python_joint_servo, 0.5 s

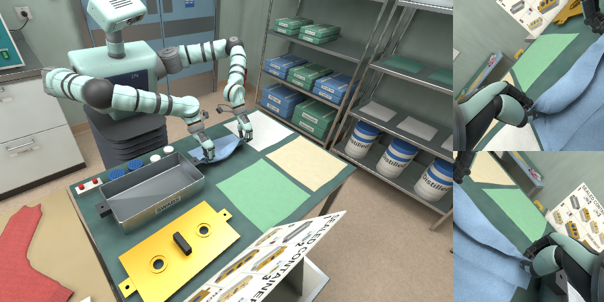R joints 118 18 -99 79 -133 78 -106, 569 101 885, 1 0 -100, 100 -1 1, 0, tips 13 37 103, 17 50 104, 3 49 104. L joints 102 84 -100 112 76 -54 80, 572 294 885, 1 0 -100, -100 1 -1, 0, tips 13 -34 104, 18 -45 105, 3 -44 104. Torso joints 170. Base. Camera 1123 -320 1517, -56 52 -65, 64 76 6
right.servo_j([2.055, 0.323, -1.734, 1.387, -2.316, 1.364, -1.854])
right.gripper.move(0.000)
right.move_thumb(0.013, 0.037, 0.103)
right.move_index(0.017, 0.050, 0.104)
right.move_middle(0.003, 0.049, 0.104)
left.servo_j([1.785, 1.460, -1.741, 1.947, 1.322, -0.949, 1.401])
left.gripper.move(0.000)
left.move_thumb(0.013, -0.034, 0.104)
left.move_index(0.018, -0.045, 0.105)
left.move_middle(0.003, -0.044, 0.104)
torso.move(0.170)
base.move(0.000, 0.000, 0.000)

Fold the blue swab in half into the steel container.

right.servo_j([2.051, 0.317, -1.732, 1.358, -2.307, 1.354, -1.874])
right.gripper.move(0.027)
right.move_thumb(0.013, 0.014, 0.105)
right.move_index(0.017, 0.066, 0.105)
right.move_middle(0.003, 0.067, 0.105)
left.servo_j([1.786, 1.448, -1.738, 1.923, 1.335, -0.945, 1.385])
left.gripper.move(0.024)
left.move_thumb(0.013, -0.014, 0.105)
left.move_index(0.018, -0.066, 0.105)
left.move_middle(0.003, -0.062, 0.105)
